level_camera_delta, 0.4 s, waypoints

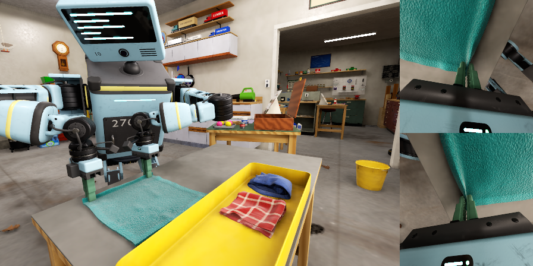R -338 287 533, 3 100 -2, 80 -3 -60, 5. L -210 287 700, 4 100 -3, -79 5 60, 6. Base. Camera 302, 0 18 98, 100 2 0

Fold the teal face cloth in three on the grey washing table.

R504502496501499501498 L506502496501499501501 B500500500
